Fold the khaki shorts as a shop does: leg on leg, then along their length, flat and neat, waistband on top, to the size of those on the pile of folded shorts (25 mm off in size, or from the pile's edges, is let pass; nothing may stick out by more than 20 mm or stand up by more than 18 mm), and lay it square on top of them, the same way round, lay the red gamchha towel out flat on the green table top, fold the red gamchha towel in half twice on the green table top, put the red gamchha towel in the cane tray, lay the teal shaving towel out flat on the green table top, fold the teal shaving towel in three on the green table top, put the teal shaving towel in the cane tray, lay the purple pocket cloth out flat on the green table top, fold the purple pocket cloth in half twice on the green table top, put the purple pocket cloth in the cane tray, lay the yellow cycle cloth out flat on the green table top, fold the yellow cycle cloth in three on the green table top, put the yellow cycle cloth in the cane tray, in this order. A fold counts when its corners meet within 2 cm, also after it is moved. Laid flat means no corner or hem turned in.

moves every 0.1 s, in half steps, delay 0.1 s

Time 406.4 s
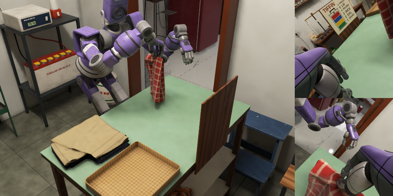C533 R505667615500600500566500575000t520543622i520558626m504553624r488549622e434661583 L557702674506598483468518593021t515471624i521436626m504436626r488435622e522719738

hold
hold
hold
hold
hold
hold
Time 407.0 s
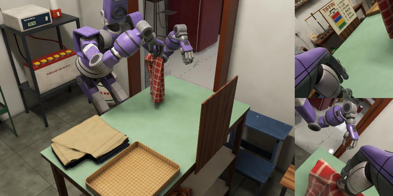C533 R505667615500600500566500575000t520543622i520558626m504553624r488549622e434661583 L557702674506598483468518593021t515471624i521436626m504436626r488435622e522719738

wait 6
R500500502
R501496512
R499492524
R500488540
R503488552
R507490558
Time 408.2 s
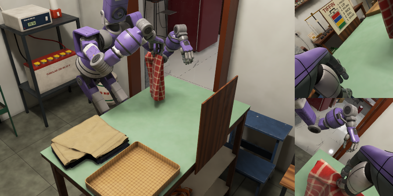C533 R506665623500600500566500575000t520543622i520558626m504553624r488549622e436660584 L557702674506598483468518593021t515471624i521436626m504436626r488435622e522719738

R509492556
R513496555
R515498555
R519502553
R521504553
